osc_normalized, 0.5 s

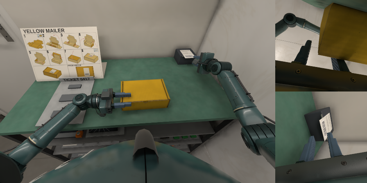R 736 -324 883, 92 15 -36, 36 4 93, 29. L 420 61 862, 12 -99 0, 99 12 -1, 45. Base. Head 3 47. Camera 108 4 1259, 68 3 -74, 5 -100 0

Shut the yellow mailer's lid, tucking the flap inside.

[0.173, -0.041, -0.091, -0.025, -0.028, -0.042, 0.47, 0.000, 0.000, -0.012, 0.000, 0.000, 0.000, 0.18, 0.000, 0.000, 0.000, 0.000, 0.000]
